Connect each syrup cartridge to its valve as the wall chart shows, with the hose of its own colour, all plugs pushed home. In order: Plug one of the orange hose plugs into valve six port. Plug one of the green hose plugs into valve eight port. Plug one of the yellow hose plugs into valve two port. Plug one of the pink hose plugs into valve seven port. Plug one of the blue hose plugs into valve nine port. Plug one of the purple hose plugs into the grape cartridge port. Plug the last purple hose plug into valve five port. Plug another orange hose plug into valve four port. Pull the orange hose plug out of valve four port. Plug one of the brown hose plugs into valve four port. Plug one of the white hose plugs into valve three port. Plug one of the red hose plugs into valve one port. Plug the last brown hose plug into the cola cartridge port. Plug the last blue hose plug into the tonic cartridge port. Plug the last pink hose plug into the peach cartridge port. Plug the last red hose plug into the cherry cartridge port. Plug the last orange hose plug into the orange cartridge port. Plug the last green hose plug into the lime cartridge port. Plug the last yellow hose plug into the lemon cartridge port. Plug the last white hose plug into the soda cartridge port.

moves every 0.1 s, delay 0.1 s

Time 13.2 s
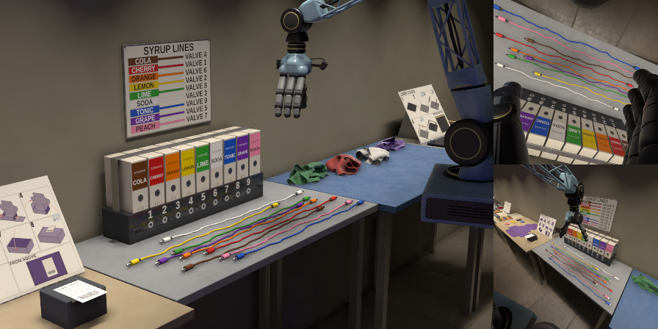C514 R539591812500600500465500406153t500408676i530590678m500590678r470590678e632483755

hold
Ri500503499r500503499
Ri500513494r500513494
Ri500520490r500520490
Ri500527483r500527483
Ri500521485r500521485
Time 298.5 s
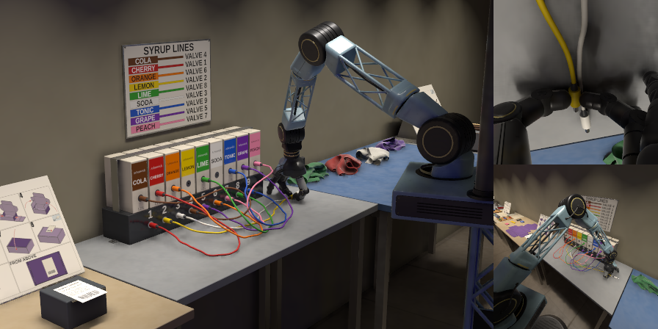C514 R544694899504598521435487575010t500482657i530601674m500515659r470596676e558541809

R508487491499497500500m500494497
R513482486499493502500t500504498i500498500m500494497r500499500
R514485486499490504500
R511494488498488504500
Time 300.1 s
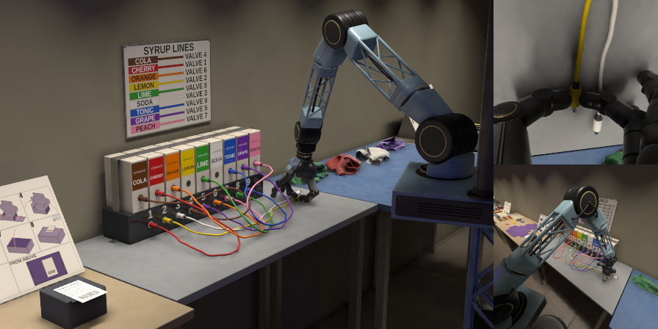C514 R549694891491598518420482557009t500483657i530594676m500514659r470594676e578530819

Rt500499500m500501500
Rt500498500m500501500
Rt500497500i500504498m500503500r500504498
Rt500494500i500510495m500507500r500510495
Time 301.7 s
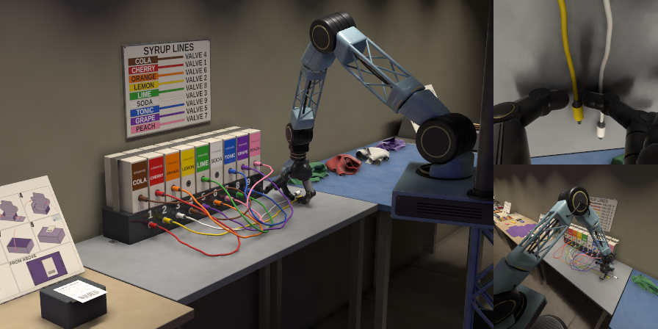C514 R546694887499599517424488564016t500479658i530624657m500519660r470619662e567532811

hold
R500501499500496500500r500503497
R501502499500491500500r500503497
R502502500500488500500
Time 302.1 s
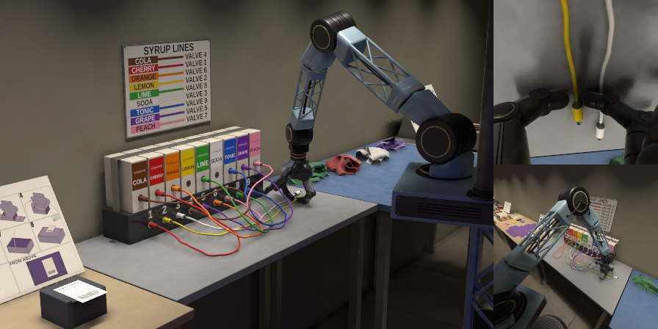C514 R546694887498599517421488561016t500479658i530624658m500519660r470617664e568532811

R502502500501489500500r500505496
R501502500501494500500r500506495
R501501500500498500500t500500501m500498500r500509492
Rt500504501m500495500
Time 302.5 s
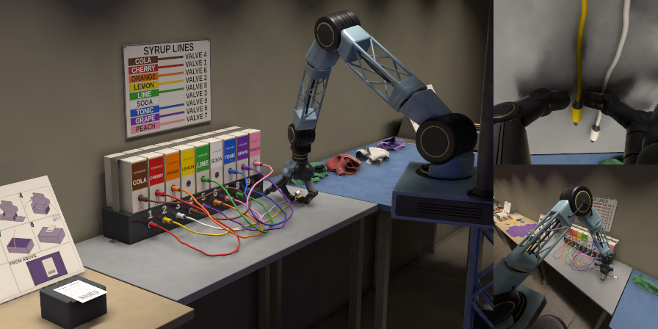C514 R547695887497598517414488550015t500480657i530624658m500519660r470618663e571531814

Rm500495500
Rm500495500
R499501500t500503501m500494500
Rt500503501m500495500
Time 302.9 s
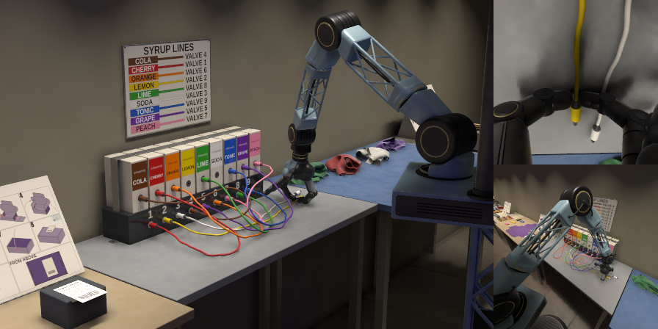C514 R547695887497599517414488550006t500484657i530624658m500513660r470621661e572531814

Rt500503501m500494500
Rt500504500m500494499
Rt500505500m500498499
Rt500502499m500496497r500504497
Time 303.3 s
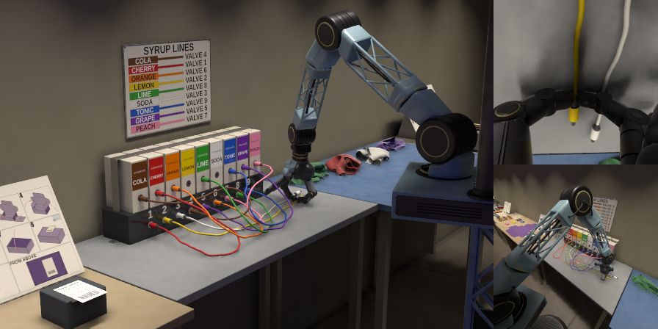C514 R547694887496599517414488550001t500486659i530624658m500510662r470621661e572531814

Rt500503498i500497502m500492496r500501499
Ri500493506r500496504
Ri500492506m500492496r500492506
Ri500495504r500492506
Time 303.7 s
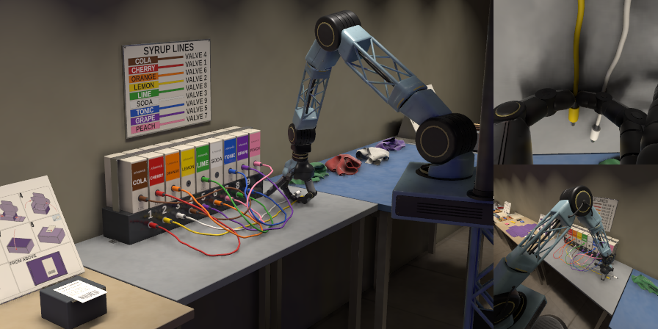C514 R547695887496599517414488550000t500486658i530617664m500510661r470620661e571531814

Ri500497502r500494505
Ri500499500
Rr500501499
R501498499t500504498m500491495r500501499
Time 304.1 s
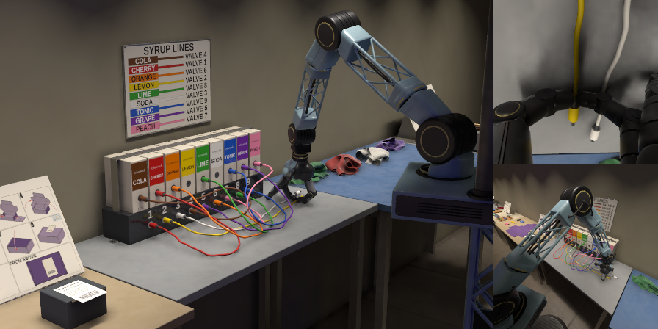C514 R547695887496599517414488550000t500486658i530608670m500510661r470611668e571531814

R506490495t500506496i500505496m500488493
R513481489501500501500t500505497i500507495m500490494r500499501
R526477478502500502500t500503498m500493496
R537477469503500502500i500508494r500500499
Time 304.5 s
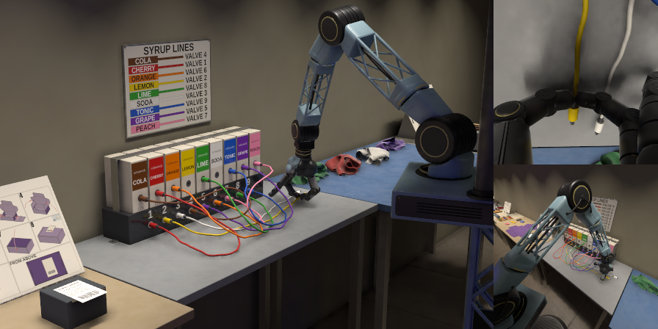C514 R551689884495598518415487550000t500486658i530607671m500509661r470612668e574527812

R543482464503500503500r500503497
R543487462503500503500i500507495r500505496
R543491460503499503500
R539491457503497503500
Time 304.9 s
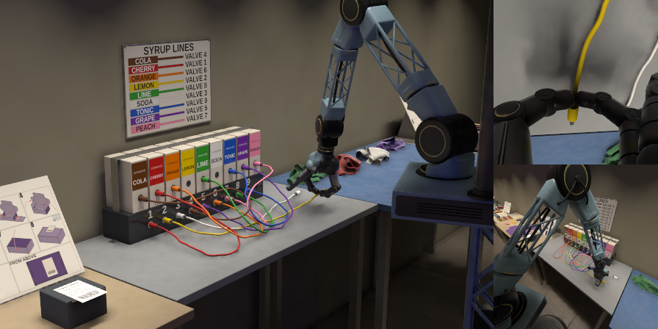C514 R568683868491597523415480549000t500486658i530611668m500509661r470610669e590512808

R530489452503492502500
R519488448502488502500
R504488447501484501500
R492488451500481499500i500502498r500505496
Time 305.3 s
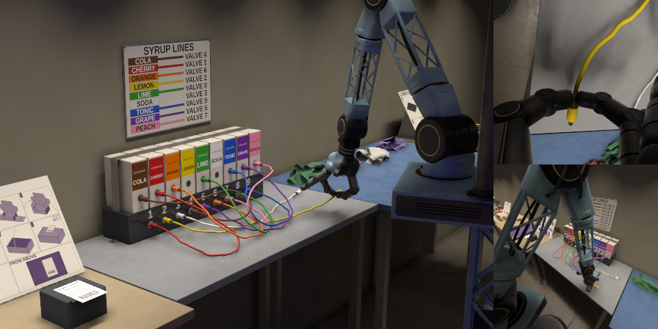C514 R579678847484595526410475537000t500486658i530614666m500509661r470611668e608502805

R480489458500479498500i500503498
R471490463500479498500r500506495
R467490467500479499500i500505496r500507495
R466490468499479499500
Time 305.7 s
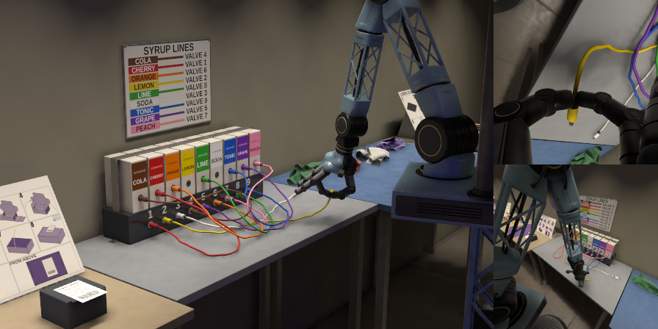C514 R570673830479595522403477508000t500486658i530614666m500509661r470611668e608496795

R467491467500479499500i500504497r500506495
R467491465500479499500
R469491461500479499500i500504497r500503497
R470491460500479500500t500504498
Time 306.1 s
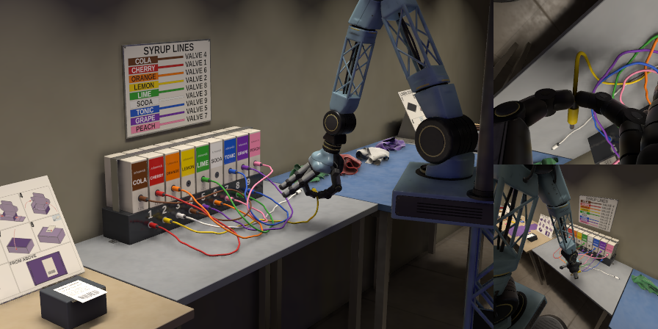C514 R556669815475596515405479477000t500486658i530617663m500509661r470614666e604494786

R472492457500479500500i500500499m500492496r500504497
R473493455499479500500t500505497i500499501m500491495
R473493453499479500500i500499501r500503497
R472492455499480501500t500506497i500501499m500490494r500501499
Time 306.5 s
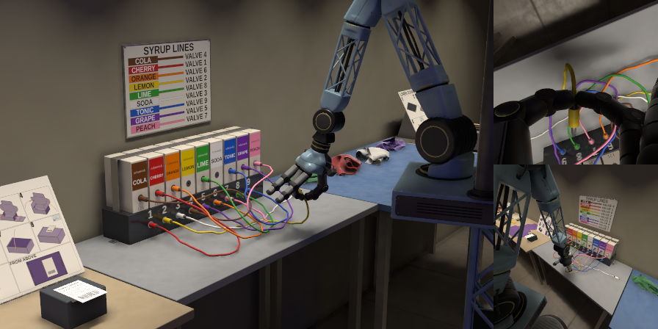C514 R544666796473596508416480449000t500486658i530615665m500509661r470616664e601491778

R464491460499481501500i500499500m500489494r500499500
R456489468499482501500t500507496i500499501m500489493r500501499
R448487482500486501500i500495503m500488492
R445486494500490501500i500494504m500487492r500503498e485506500
